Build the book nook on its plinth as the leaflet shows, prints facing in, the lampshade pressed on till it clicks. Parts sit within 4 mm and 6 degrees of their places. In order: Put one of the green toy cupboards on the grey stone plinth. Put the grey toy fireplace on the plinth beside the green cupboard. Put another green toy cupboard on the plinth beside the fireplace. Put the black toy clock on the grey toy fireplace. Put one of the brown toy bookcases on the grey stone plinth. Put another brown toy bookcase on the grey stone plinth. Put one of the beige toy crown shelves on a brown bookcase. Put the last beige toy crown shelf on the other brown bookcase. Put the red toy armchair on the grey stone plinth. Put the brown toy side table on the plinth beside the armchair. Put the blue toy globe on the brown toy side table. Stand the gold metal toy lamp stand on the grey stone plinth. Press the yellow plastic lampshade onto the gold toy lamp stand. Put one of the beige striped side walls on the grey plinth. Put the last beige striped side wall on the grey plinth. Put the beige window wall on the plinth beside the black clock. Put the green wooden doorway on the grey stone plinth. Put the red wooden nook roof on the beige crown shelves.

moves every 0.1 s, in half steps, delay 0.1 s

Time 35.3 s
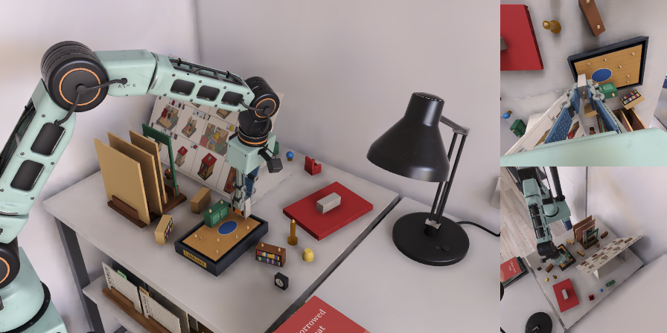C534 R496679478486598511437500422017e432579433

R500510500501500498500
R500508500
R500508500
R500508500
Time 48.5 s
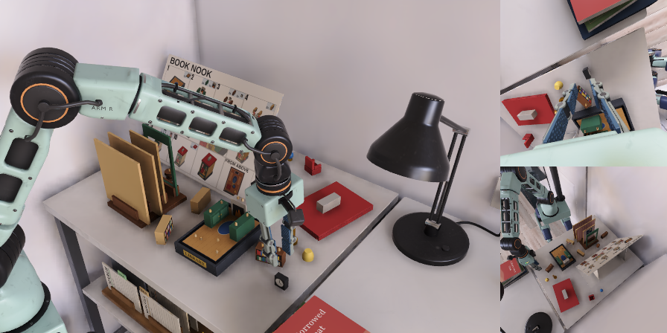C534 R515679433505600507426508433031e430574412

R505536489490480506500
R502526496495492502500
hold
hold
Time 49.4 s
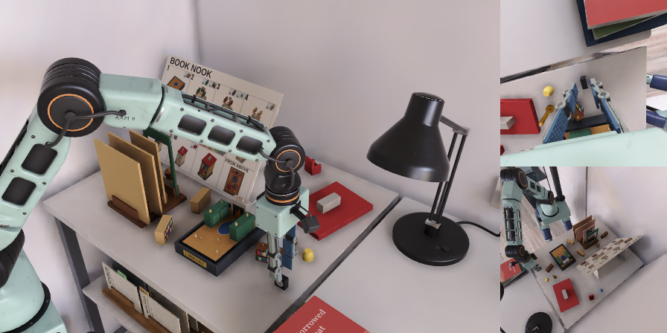C534 R515686431501600499436500423031e437579414

R500532500
R500526500
R500520500
R500510500
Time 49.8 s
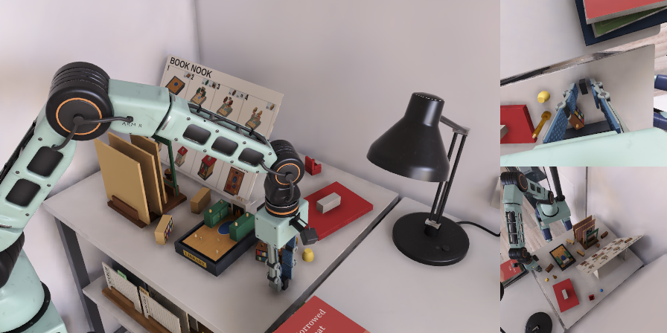C534 R515693431500600499435500424031e440581415

hold
hold
R500500500500500500469
hold
hold
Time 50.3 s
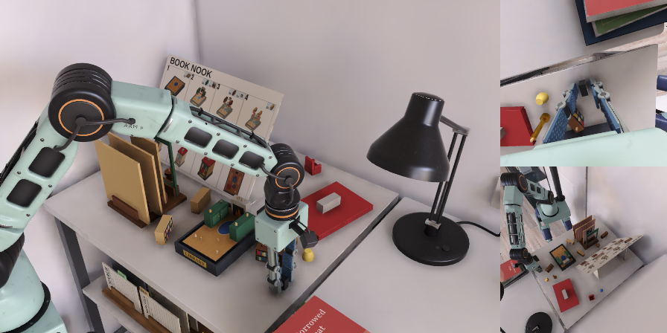C534 R515695431500600499435500424031e440581415

hold
hold
hold
R502496501
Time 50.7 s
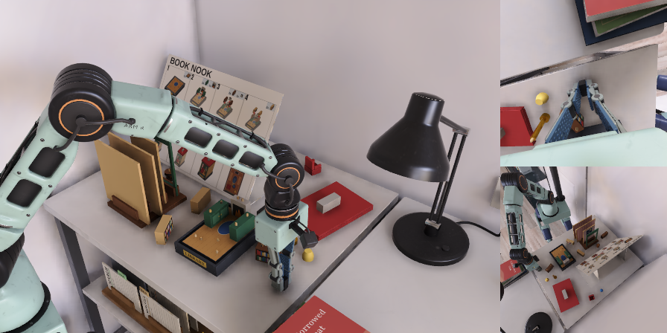C534 R515695431500600499435500424014e440581415

R500484500
R497470505
R486462520
R475458539500498500500
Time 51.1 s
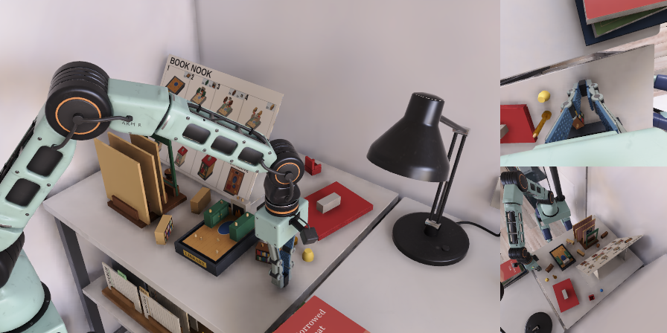C534 R515691431501600499435500424014e439580415

R464452556
R456448570
R453452575499498502500
R451452579
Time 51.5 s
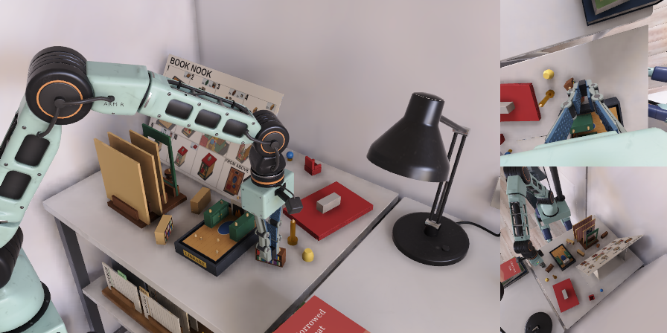C534 R508681442501600499435500424014e431575418

R453454579
R458458584502498501500e478490514
R467466588
R475474588
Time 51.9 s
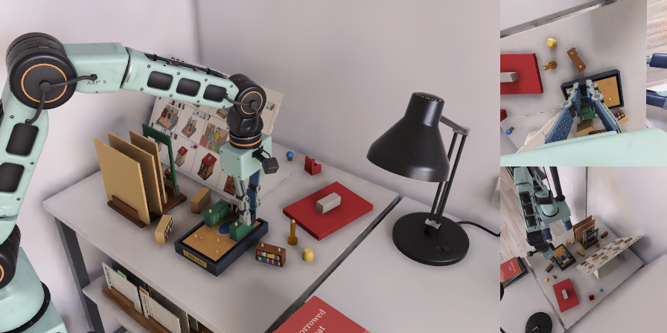C534 R498671460501600499436500423014e424572423

R484486579500498500500
R492494563
R498506541
R499514521502500501500
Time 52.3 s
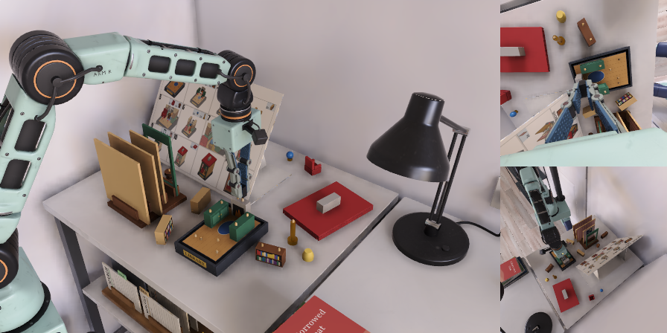C534 R494667477501600499437500422014e425573428

R498512508
hold
hold
hold
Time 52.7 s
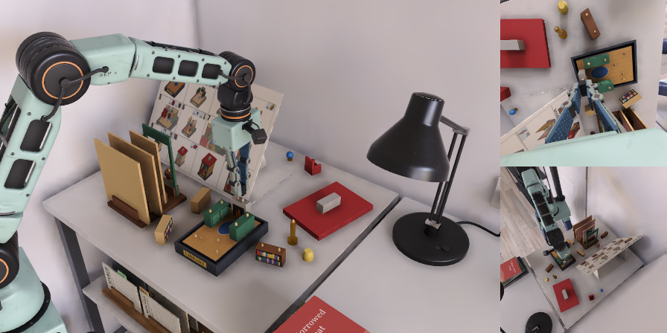C534 R494669479500600500437500422014e426574430

R501508498
R503514499
R502514501
R500510500
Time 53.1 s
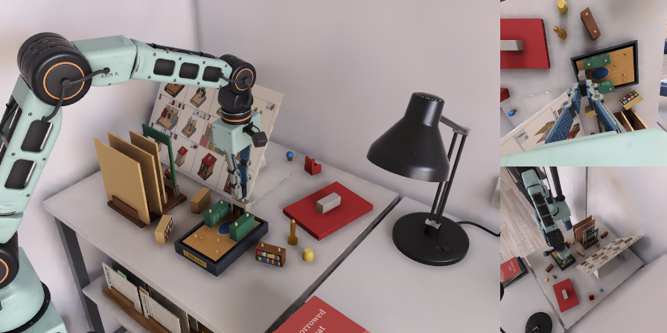C534 R494671479500600500437500422014e426575430

R500508500
R500508500
R500510500
R500508500
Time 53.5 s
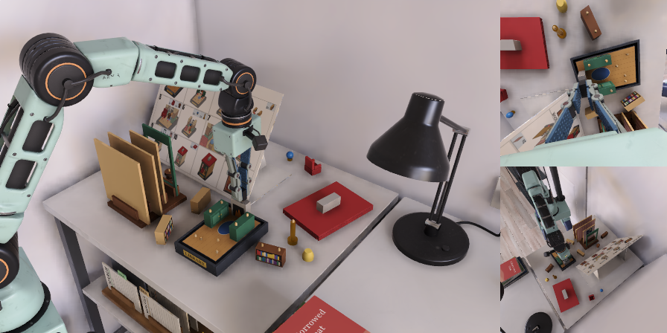C534 R494673479500600500437500422014e427575430

R500506500
hold
hold
R500500500500500500525
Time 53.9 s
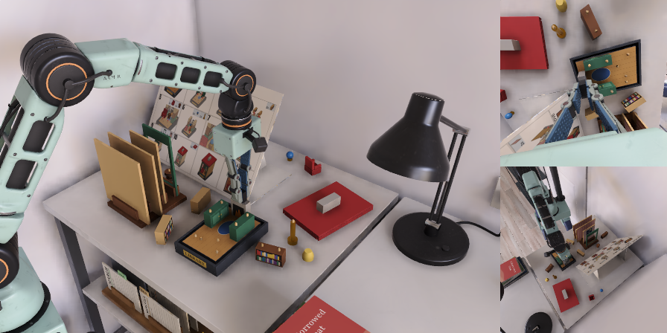C534 R494674479501600500437500422014e427575430

hold
hold
hold
hold
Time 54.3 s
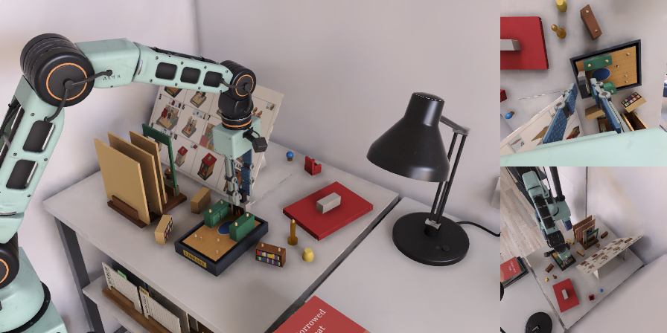C534 R494674479501600500437500422039e427575430

hold
R500498500
R500480500
R504462497500498500500
R518458482500494500500
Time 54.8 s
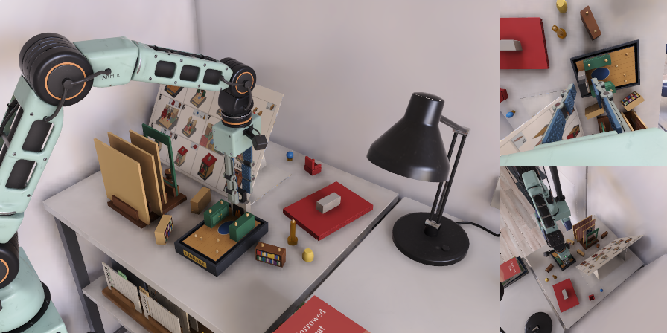C534 R494671479501600500438500422039e427575430

R533468463500490500500
R551488440500484500500
R560510425500480500500
R554532415500478500500
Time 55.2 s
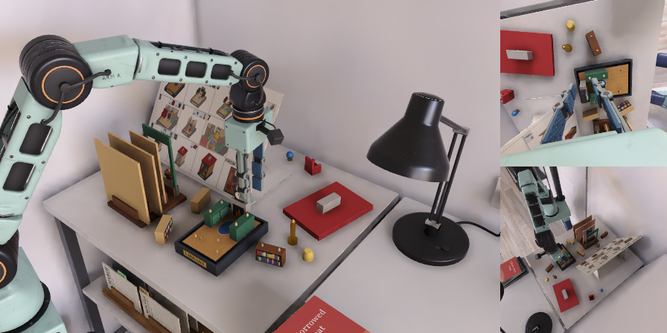C534 R502666470501600500445500416039e428575427

R538546416500478500500
R523550429500480500500
R514546443500484500500e516506472
R506538465e511506481
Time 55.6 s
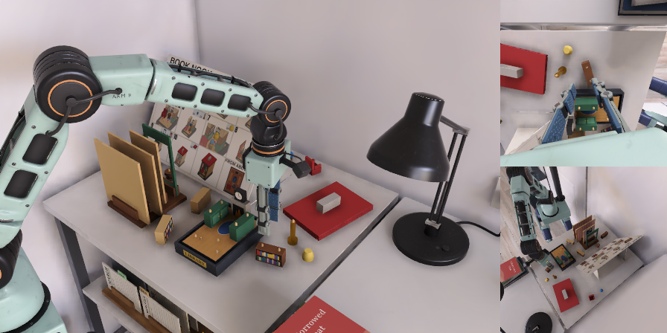C534 R510676453500600500459500409039e433577421

R502532483498498499500e508504493
R500520496
hold
hold
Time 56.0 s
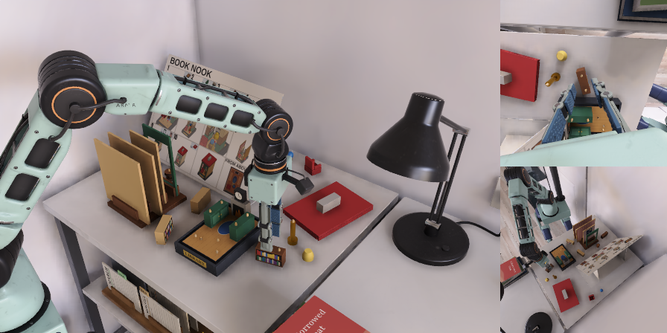C534 R510681449500600500461500408039e435578419

hold
R500514500
R500530500
R500542500
R499544502
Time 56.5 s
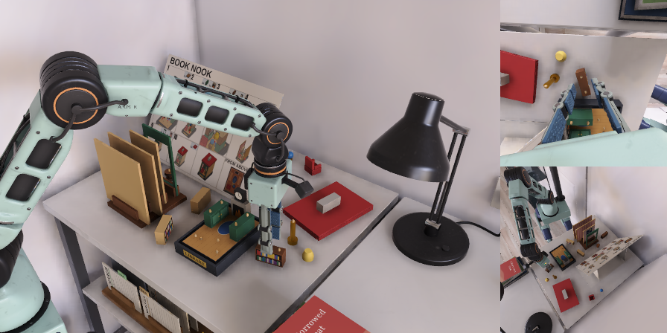C534 R510685449500600500461500408039e436579419

R499536502
R500524500
R500512500
hold
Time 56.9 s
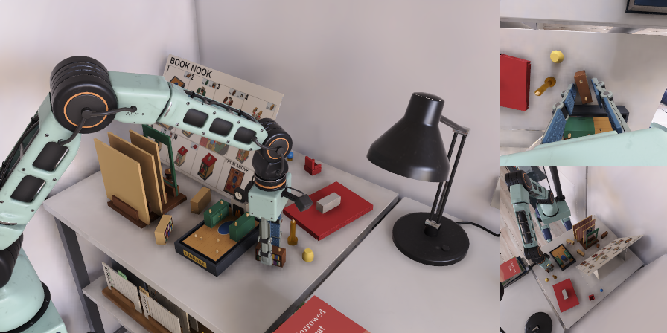C534 R510692449500600499461500408039e439581420

R500500500
hold
R500500500500500500461
hold
hold
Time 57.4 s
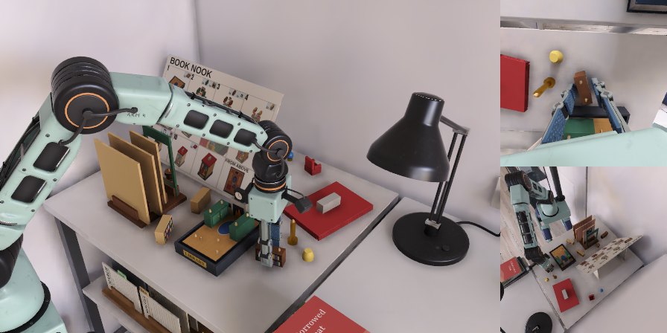C534 R510693449500600500461500408036e439581420

hold
hold
hold
R500496500
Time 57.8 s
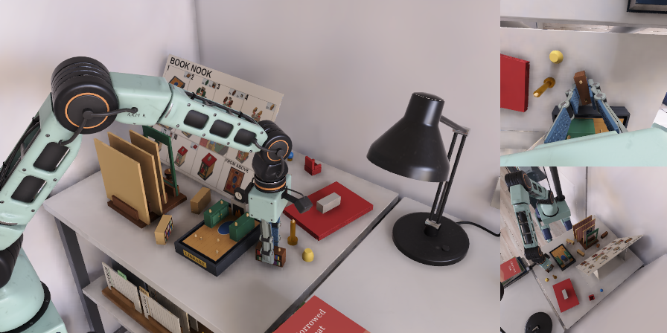C534 R510693450500600500461500408021e439581420

R500484500
R500468500500496500500
R497450501500480500500
R492436503500462500500
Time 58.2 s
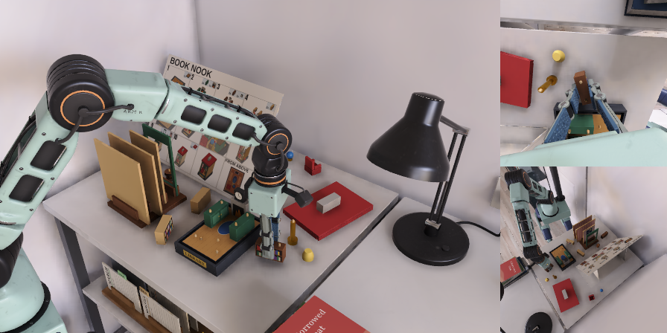C534 R510688450500600500464500407021e438580419

R479422508500448500500
R462414515500438500500
R440424524500434500500
R423444532499434502500
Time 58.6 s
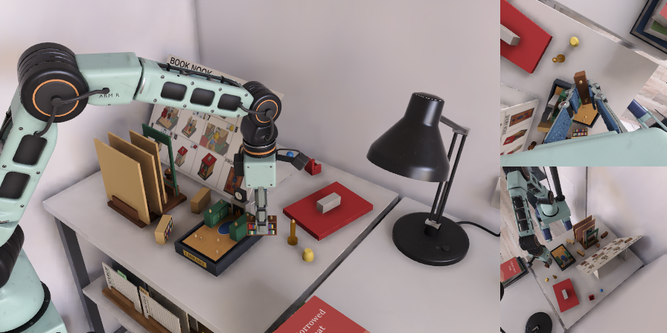C534 R504671452501600500504500400021e430574417

R416464542499432502500
R415482552499432502500
R426498567499434502500
R444510575501438503500
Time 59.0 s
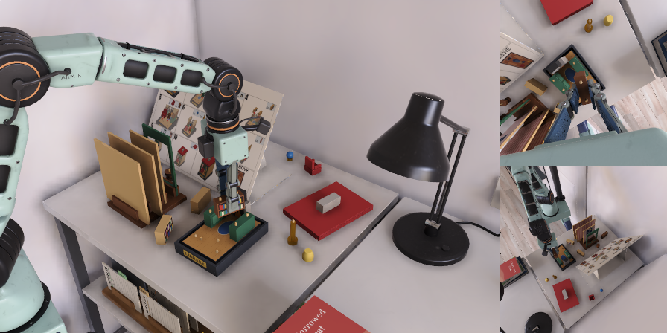C534 R486664462501600500552500415021e417568416

R466520570501450503500
R483524558502464501500
R493524539502480501500e523512507
R498522519e517508502
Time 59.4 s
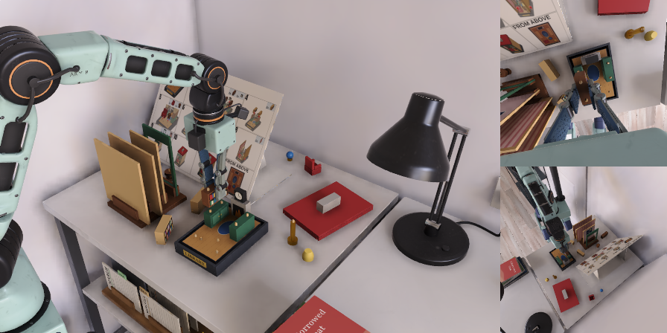C534 R480669476500600500578500437021e418569420

R500514504e507504499
hold
hold
hold
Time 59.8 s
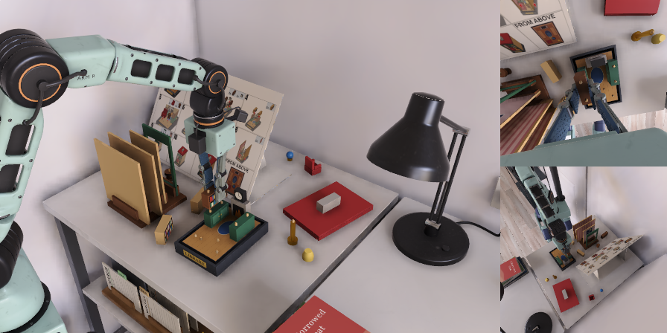C534 R479671477499600501578501438021e421570420

R502508501499502497500
R500514500
R500514500
R501510498
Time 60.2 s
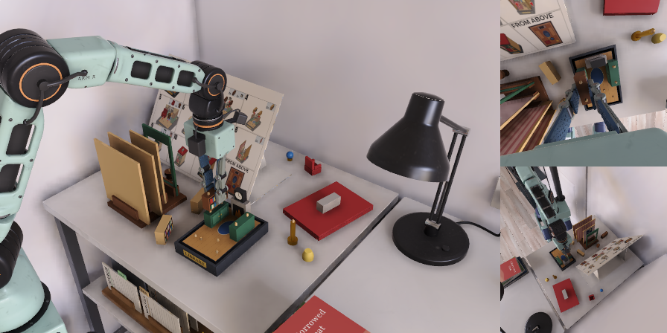C534 R479673477500600500578500437021e421570420

R500510500
R500508500
R500508500
R500508500
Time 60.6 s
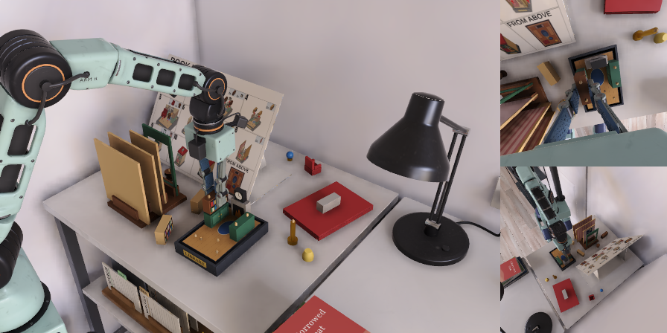C534 R480675477500600500578500437021e422570421

hold
R500502500
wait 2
R500502500500500500540
R500502500500500500540
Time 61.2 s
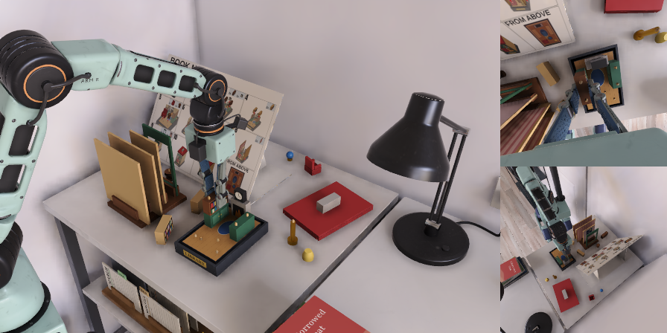C534 R480676477500600500578500437021e422571421

R500502500500500500540
R500500500500500500540
R500498500500500500540
hold
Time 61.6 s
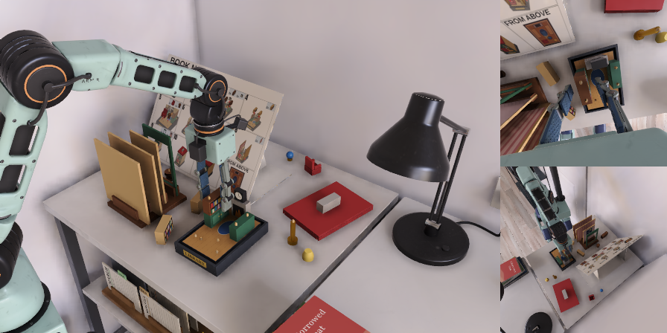C534 R480676477500600500578500437060e422571421

R500500500
hold
R500490500
R500470500
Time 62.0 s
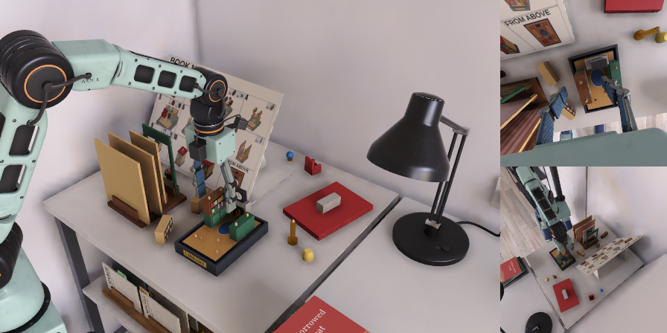C534 R480676477500600500578500437080e422571421

R498450508
R496436522
R490442548
R482460580499500502500
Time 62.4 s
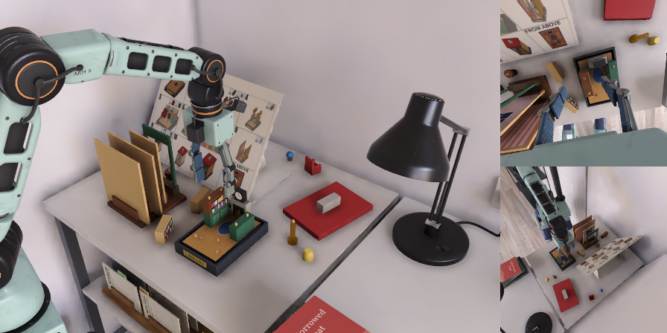C534 R479665480500600500578500437080e419569421

R469478601
R460492601496498503500
R448500599
R442510592499498502500
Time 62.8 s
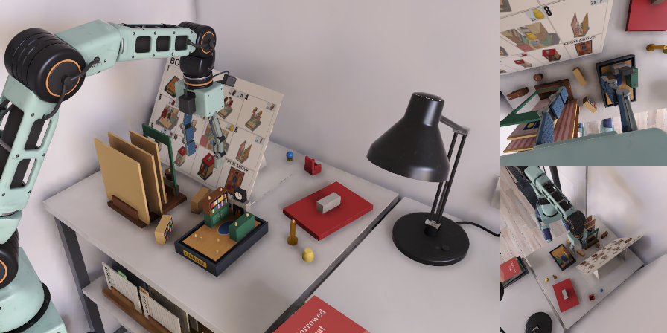C534 R472660501499600498578500438080e423573430

R433514585499498502500e511522547
R427522578498498504500
R422528574499498502500
R420530570499496502500
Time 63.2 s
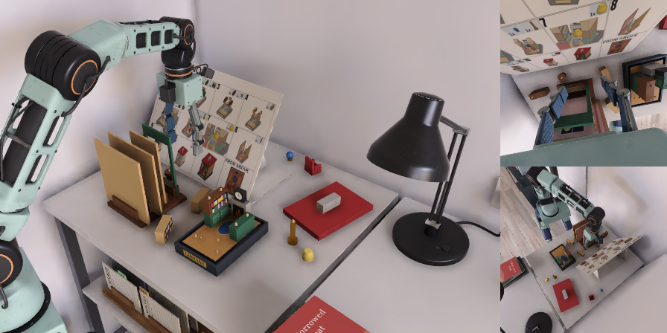C534 R457664520497600496579500438080e425578441

R413532565
R412534560
R408534553502498501500
R408534544
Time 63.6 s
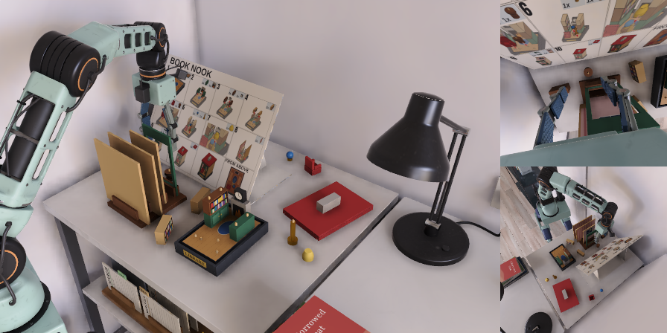C534 R438671534497600495580500440080e422582452

R413532534502498501500
R422528518
R441526507
R464526501
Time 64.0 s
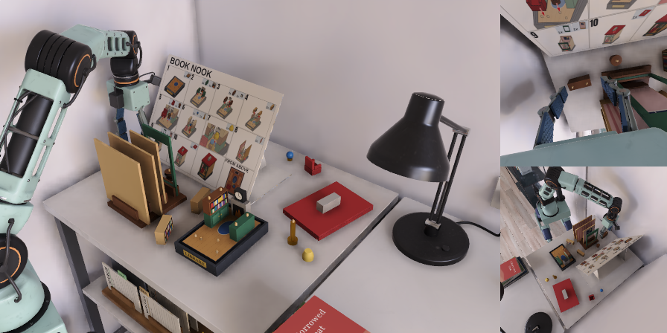C534 R420678540497600496581500441080e417583458

R484520497
R495510497
hold
hold
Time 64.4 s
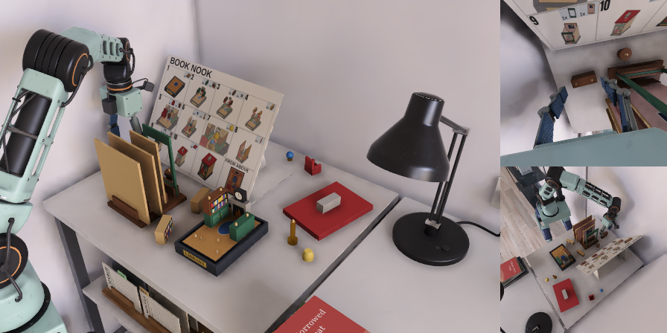C534 R417681539497600496581500441080e416583459

R502514501
R504528500498498499500e512512508
R503538499
R502538501
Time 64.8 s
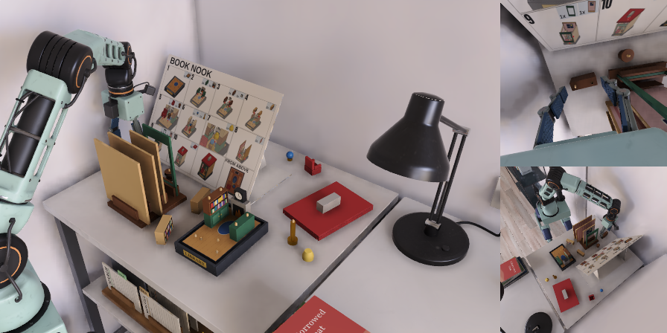C534 R417685539497600495581500442080e417584460

R499530502
R500522500
hold
R500502500
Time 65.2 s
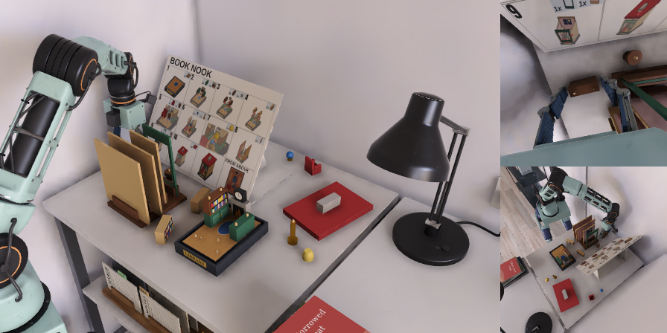C534 R417691539497600495581499442080e418587462

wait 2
R500500500500500500460
R500500500500500500460
R500500500500500500460
R500500500500500500460
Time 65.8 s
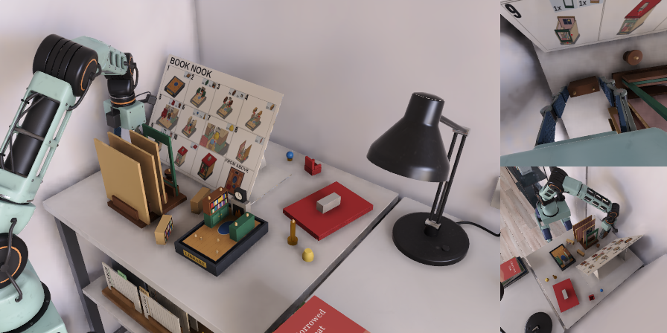C534 R417691539497600495581500442067e418587462

R500500500500500500490
R500500500500500500490
R500490500500500500490
R500474500
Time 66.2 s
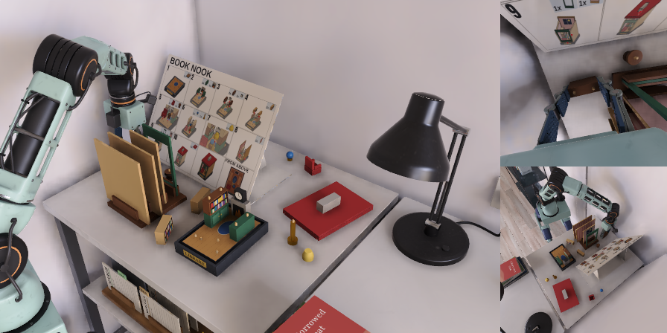C534 R417691539497600495581500442063e418587462

R501452498500504500500
R501434498500512500500
R501416498500520500500
R503400495500530500500
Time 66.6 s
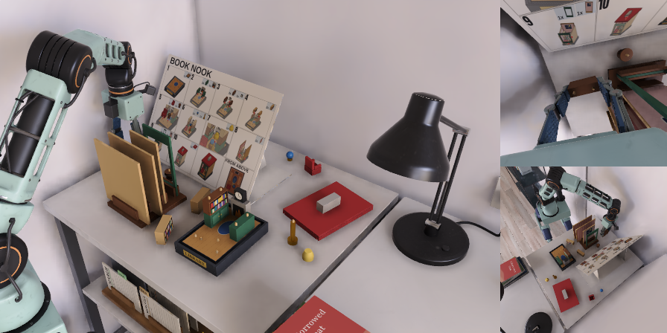C534 R417682539497600496579500438063e416583459

R504392491498534499500
R506392487499534497500
R510392483501536498500
R517392475500536500500
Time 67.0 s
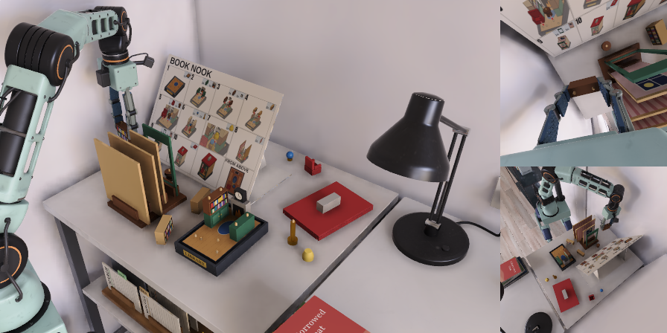C534 R418659538497600497562499421063e411577453

R524402465500534500500e493480468
R533408454500536500500
R546426440500536500500
R559450428498536499500
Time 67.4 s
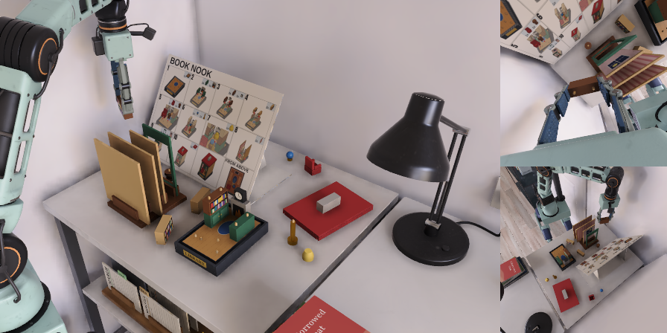C534 R423637530497600499538500408063e408572445

R569478422497534501500
R575498423499534502500
R581512424500536500500
R582522426498536499500
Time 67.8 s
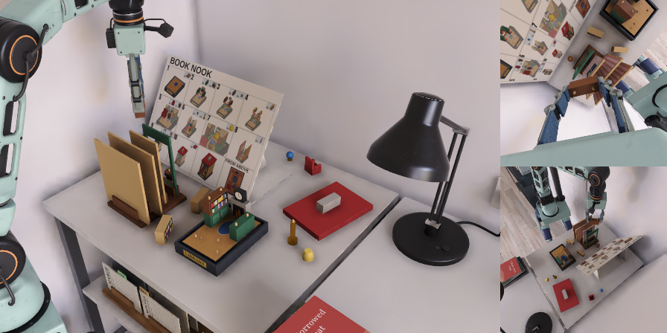C534 R438630514496600500512500401063e405567434

R582528431498536499500
R583534433500536500500
R582536435500534500500
R584540436498536499500
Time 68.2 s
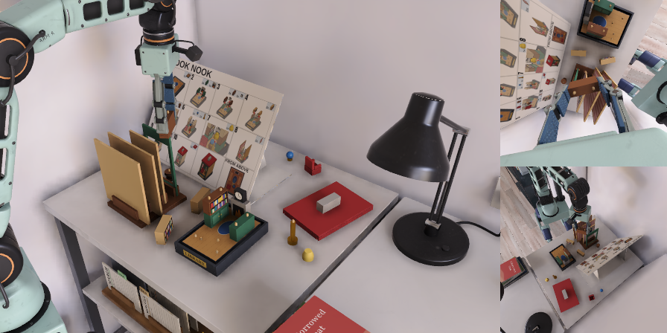C534 R455636498496600501485500401063e406566427

R584544436498536499500
R579544436500536500500
R580544434500536500500
R580546434500536500500
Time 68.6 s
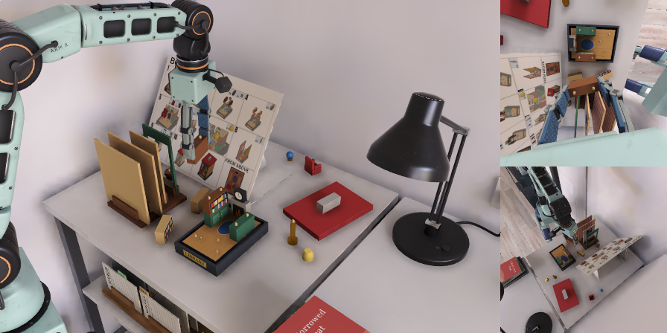C534 R473645484495600502459500409063e410567426

R575550436500532500500
R570554438501524498500
R556558447501514498500
R537562465
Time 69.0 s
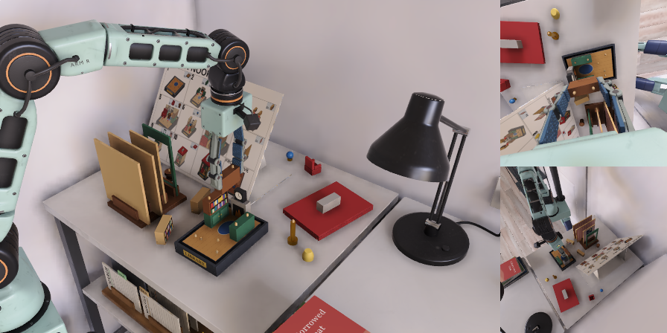C534 R490656470495600503439500421063e418569424

R518556480
R506544492498500499500e515506496
R501526498
hold
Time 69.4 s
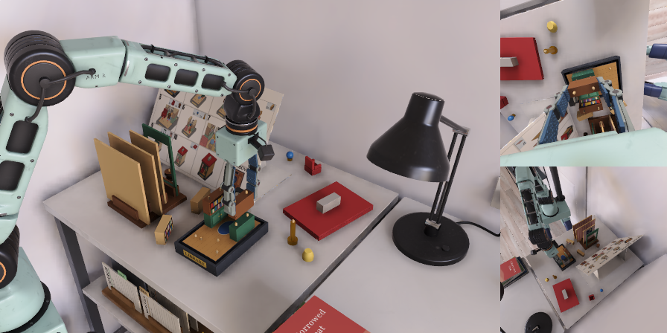C534 R495668465496600503437500422063e424572424

hold
R500498500
hold
R500504500
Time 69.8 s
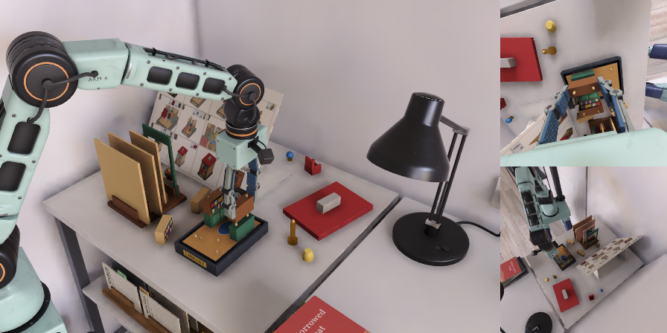C534 R495670465496600503437500422063e424572424

R502510501502500501500
R503512499
R501510498
R498510499
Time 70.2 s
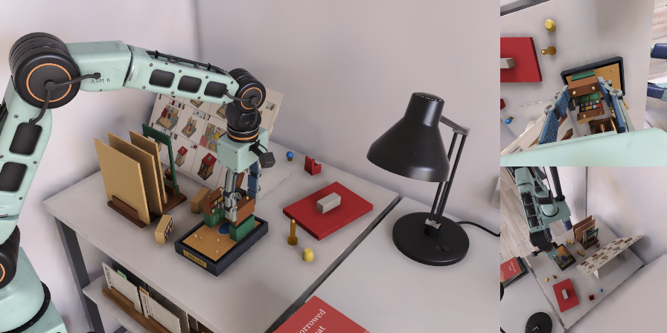C534 R495672465495600504437500422063e425572424

R500510500
R500510500
R500508500
R500506500
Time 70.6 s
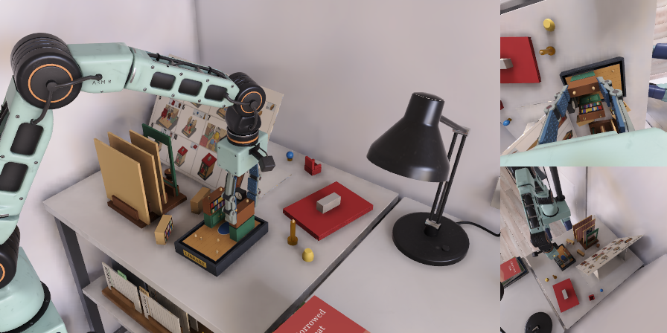C534 R495674465495600504437500422063e425573424

R500504500
hold
hold
R500500500500500500510
hold
